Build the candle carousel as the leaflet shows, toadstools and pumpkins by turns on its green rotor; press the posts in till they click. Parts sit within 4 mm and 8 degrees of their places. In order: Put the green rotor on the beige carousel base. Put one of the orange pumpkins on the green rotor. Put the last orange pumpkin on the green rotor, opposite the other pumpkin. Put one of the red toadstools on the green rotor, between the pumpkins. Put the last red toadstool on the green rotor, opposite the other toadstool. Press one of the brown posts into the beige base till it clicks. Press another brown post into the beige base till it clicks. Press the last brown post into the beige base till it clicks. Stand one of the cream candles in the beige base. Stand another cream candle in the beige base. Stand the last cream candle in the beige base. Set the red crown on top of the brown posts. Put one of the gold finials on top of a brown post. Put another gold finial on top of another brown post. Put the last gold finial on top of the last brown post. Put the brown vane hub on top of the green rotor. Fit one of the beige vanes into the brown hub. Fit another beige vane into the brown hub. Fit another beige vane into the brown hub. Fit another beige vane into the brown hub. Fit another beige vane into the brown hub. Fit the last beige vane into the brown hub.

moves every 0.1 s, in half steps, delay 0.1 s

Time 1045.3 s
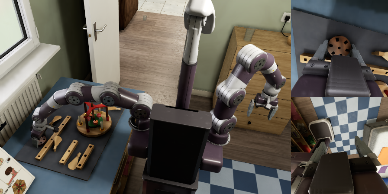C540 R660717475500600500598500479094e618619451 L362786478475597505522500598070e437685471

L519448508502498502500
L532432516500494500500
L547418527498488498500
L561410535500482496500
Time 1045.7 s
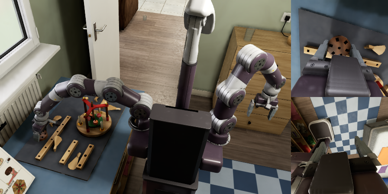C540 R660717475500600500598500479094e618619451 L367774481474596505519500598070e440674472

L568408540500480498500
L574410540500478498500
L582416543500476496500
L588424546500476496500
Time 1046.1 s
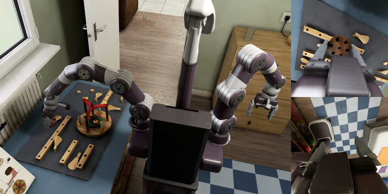C540 R660718475500600500598500479094e618619451 L381754490473596501503500600070e452654477

L592434546498476498500
L595440547498474498500
L601446549500474498500
L605454550500476498500
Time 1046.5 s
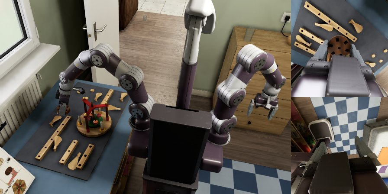C540 R660718475500600500598500479094e618619451 L401740501474596496484500599070e469639482

L607464548500478498500
L607470548500478500500
L600482543500482500500
L585494535500486498500
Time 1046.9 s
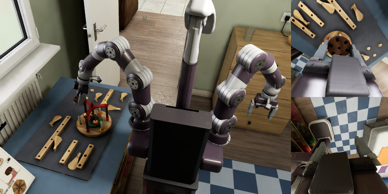C540 R660718475500600500598500479094e618619451 L423732511474596492468499595070e485631484

L564506525500490498500
L543516515
L525516507500498498500
L514510502
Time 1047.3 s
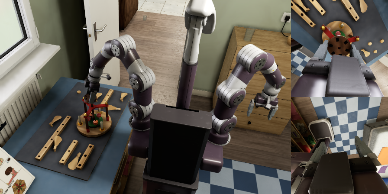C540 R660718475500600500598500479094e618619451 L434733516475596490463499593070e492629486

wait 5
L504500498
hold
L506500499
hold
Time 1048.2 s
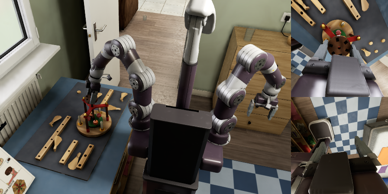C540 R660718475500600500598500479094e618619451 L435734516475596491463500593070e492630486

hold
hold
L502504498
L502510498500500498500
L504510498
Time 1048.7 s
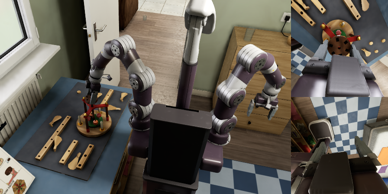C540 R660718475500600500598500479094e618619451 L435735516476597491463500593070e492630486

L504510498
L504510498
L504510498
L504510498
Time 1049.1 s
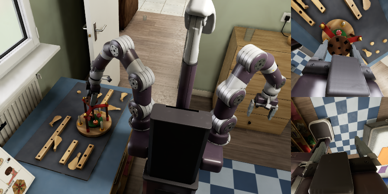C540 R660718475500600500598500479094e618619451 L435737516476597491463500593070e490631487

L504512500
L504512500
L504512498
L504510498
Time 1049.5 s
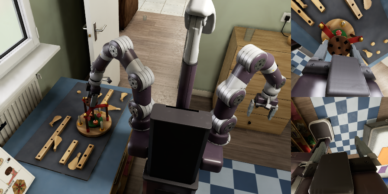C540 R660718475500600500598500479094e618619451 L435740516476597491463500593070e489632488

L504510498
L504512498
L504512498
hold
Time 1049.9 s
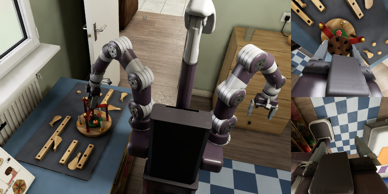C540 R660718475500600500598500479094e618619451 L435742516476597491463500593070e488633489

hold
R502504496 L504502498
hold
R504502500
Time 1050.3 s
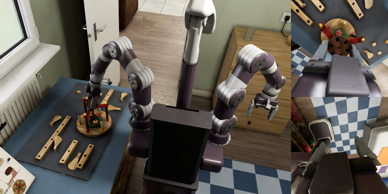C540 R660718475500600500598500479094e618619451 L435742516476597491463500593070e488633489

hold
hold
hold
L504502498500500500510
L504502500500500500509
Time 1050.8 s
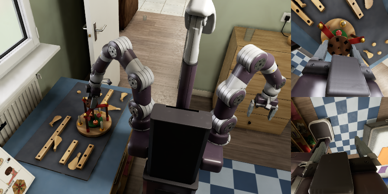C540 R660718475500600500598500479094e618619451 L435742516476597491463500593070e488633489

hold
hold
L504490498
R504502498 L504472498
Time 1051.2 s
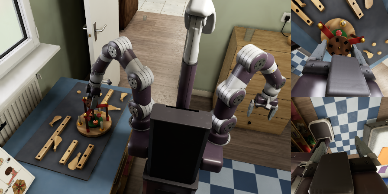C540 R660718475500600500598500479094e618619451 L435742516476597491463500593079e488633489

L503460494500498500500
L497458488502496500500
L489468473506490501500
L483482452510482499500
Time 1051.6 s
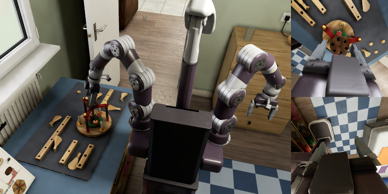C540 R660718475500600500598500479094e618619451 L434734514476597492461498592079e491630485

L479500431514474498500
L477520417518466498500
L480538409520460498500
L486552408523456496500
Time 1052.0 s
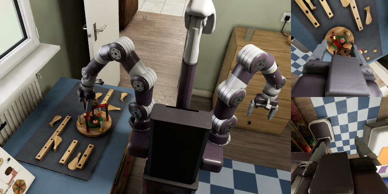C540 R660718475500600500598500479094e618619451 L428736499479598499442488580079e491628478

L490560410523454494500
L491564413523454492500
L493568415523454490500
L497574415521456490500
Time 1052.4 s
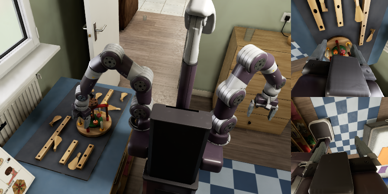C540 R660718475500600500598500479094e618619451 L426749480483598511418480553079e482632470

L501580418515464492500
L503584420511476495500
L506584430506486497500
L508578445
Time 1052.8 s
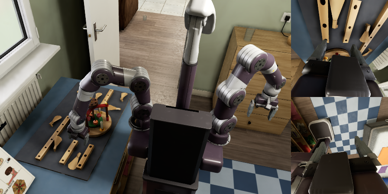C540 R660718475500600500598500479094e618619451 L425766462486597519407480530079e471645458

L508564461
L509548477
L509530489
L508514497
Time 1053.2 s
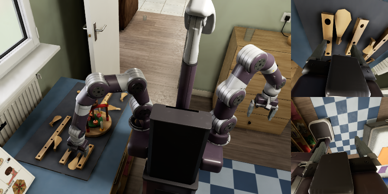C540 R660718474500600500598500479094e618619451 L425778454486597519406481529079e466657451

hold
hold
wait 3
L506502503
hold
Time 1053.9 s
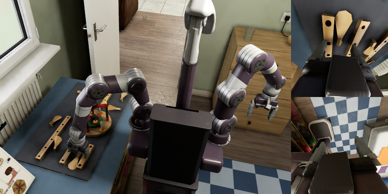C540 R660718475500600500598500479094e618619451 L425779454486597519406481529079e466658451

hold
hold
L506502499500500500460
L506502499500500500460
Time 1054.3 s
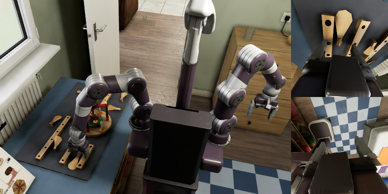C540 R660718475500600500598500479094e618619451 L425779455486597518406481529076e466658451

L506500501500500500462
hold
hold
hold
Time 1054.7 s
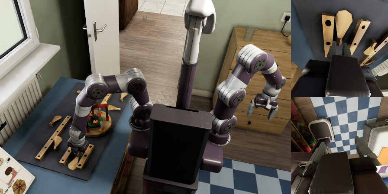C540 R660718475500600500598500479094e618619451 L425779454486597518406481529023e466658451

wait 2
L506508501
L504522502
L502528502
L502524502500500500500
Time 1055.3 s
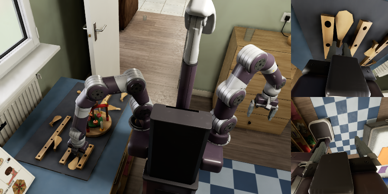C540 R660718475500600500598500479094e618619451 L425782455487597518406482529023e465660451

L504516502
hold
hold
hold
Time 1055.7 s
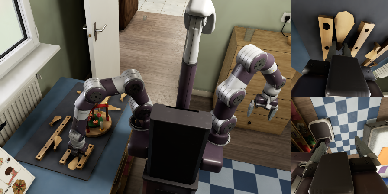C540 R660718474500600500598500479094e618619451 L424785455487597518406482529023e463663451

L506500501500500500477
hold
hold
hold
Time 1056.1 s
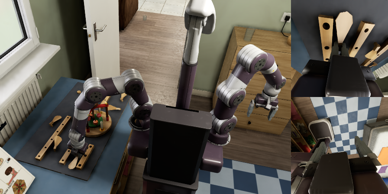C540 R660718474500600500598500479094e618619451 L424784455487597518406482529011e463663451

L506490501
L506472501
L513452509500496498500
L525438525503490492500
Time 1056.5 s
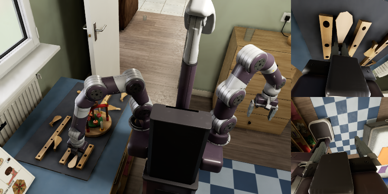C540 R660718474500600500598500479094e618619451 L424780455487597518406482528011e464660451

L533426544507484487500
L540416561510478481500
L541410571511474475500
L540408579513470471500
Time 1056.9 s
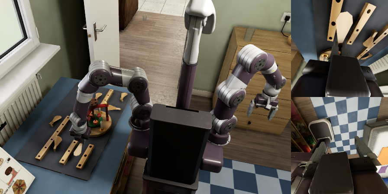C540 R660718474500600500598500479094e618619451 L431763466494598521401491514011e469645457

L535410584511468469500
L531412588509470469500
L526416591509472471500
L520426597509474473500
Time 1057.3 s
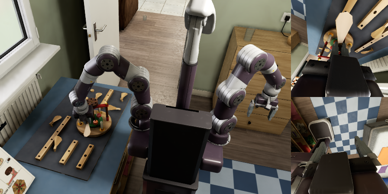C540 R660718475500600500598500479094e618619451 L437743484508596528401512490011e478632465

L512442594506480479500
L505464585503488488500
L501486568503496494500
L499502546
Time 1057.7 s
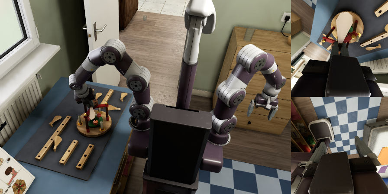C540 R660718475500600500598500479094e618619451 L438733503516593532405524479011e482628472

L499508526
hold
L504502502
hold
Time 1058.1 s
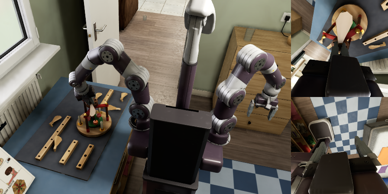C540 R660718475500600500598500479094e618619451 L437734508517593533405525479011e480629474

hold
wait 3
L504498498
hold
L502500498
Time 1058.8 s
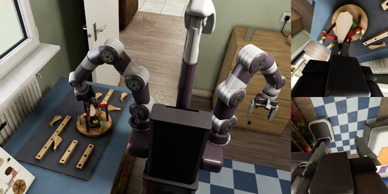C540 R660718475500600500598500479094e618619451 L437733508517593533405525479011e480629474

L502500498
hold
hold
L504506500496500500500
L504510500492502497500
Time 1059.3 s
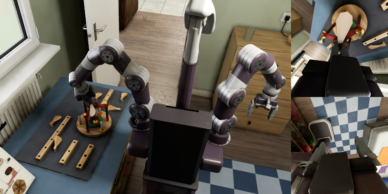C540 R660718475500600500598500479094e618619451 L437733508517593533405525479011e480629474

L504512500490502497500
L504510498490502499500
L504508498
L504506500498500500500
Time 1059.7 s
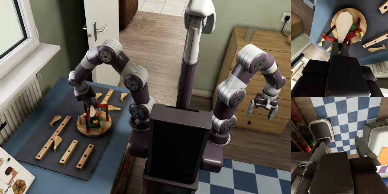C540 R660718475500600500598500479094e618619451 L437736508519595526406525479011e478630476

L502504498
L500502496
L501500494498500504500
L502502496491500507500
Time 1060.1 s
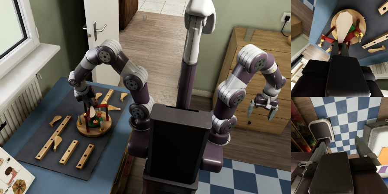C540 R660718475500600500598500479094e618619451 L437737507520595525406525478011e478631477

L506502499483500510500
L506504501478500516500
L506504503480500518500
L506506503482500516500
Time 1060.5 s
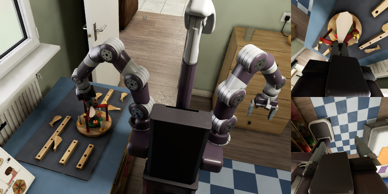C540 R660718475500600500598500479094e618619451 L437737507512598514404515476011e481630479

L506506503484500514500
L506508501489500513500
L506510501493500509500
L504510500497500506500
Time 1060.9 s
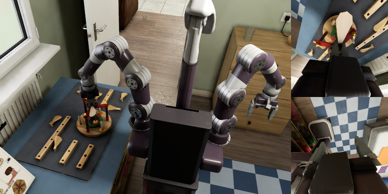C540 R660718475500600500598500479094e618619451 L438739508501600503403502475011e484629482

L504508500
L504506498
R502504498 L504502498
hold
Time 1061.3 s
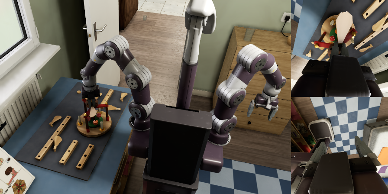C540 R660718475500600500598500479094e618619451 L438740508498600502403499475011e484629482

hold
hold
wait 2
L504502498500498500510
L504502498500498500504
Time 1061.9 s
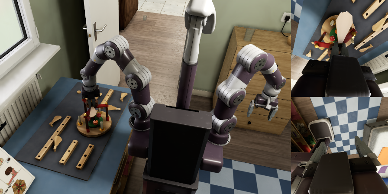C540 R660718474500600500598500479094e618619450 L438740508498600502403499475011e484629482

L504498500
L504480500
L504460502500504500500
R506502499 L510454515500512498500
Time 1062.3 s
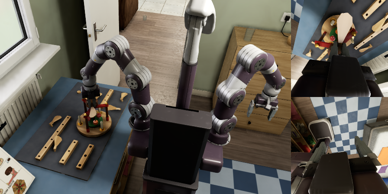C540 R660718474500600500598500479094e618619450 L438738508498600502403499474015e486628482

L518462534500522496500
L528478555502540496500
L537496570503556494500
L546520575505568494500
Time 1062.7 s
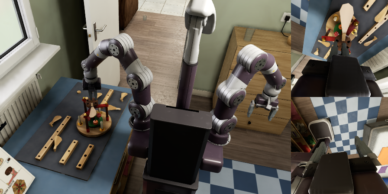C540 R660718474500600500598500479094e618619450 L441730515500600502400501492015e490626482

L550540574507576493500
L551554566509580493500
L548562558511582495500
L547568549513582495500
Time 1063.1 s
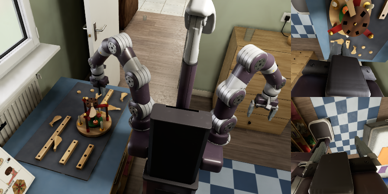C540 R660718474500600500598500479094e618619450 L450737531507600504411505546015e487630492

L547572545513582493500
L546574541515582496500
L544578537517580496500
L545582531519578496500
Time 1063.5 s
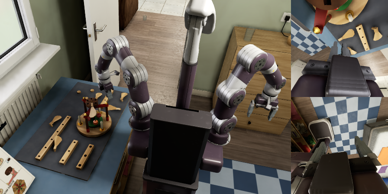C540 R660718474500600500598500479094e618619450 L460752542514599505456501590015e484639503

L543584529518574498500
L538580522516564500500
L532570516514550500500
L523556509510532499500
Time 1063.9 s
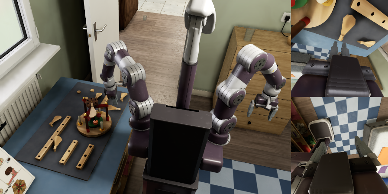C540 R660718474500600500598500479094e618619451 L468770548519598507509491599015e481652514

L514540504506518499500
L506520501
L504506498502502500500
hold
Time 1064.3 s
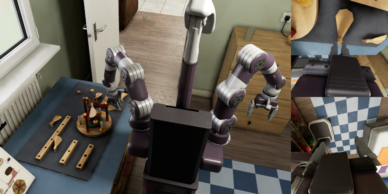C540 R660718474500600500598500479094e618619450 L471778550522597508525486596015e480659517

hold
L502500498502500500510
hold
hold
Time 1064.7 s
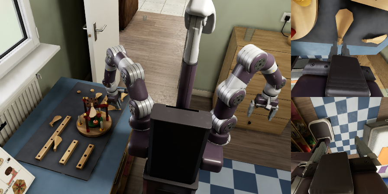C540 R660718474500600500598500479094e618619450 L471779550521597509526485596025e480659517

L504508500504498502500
L504520504509496507500
L504526504509496507500
L504524502
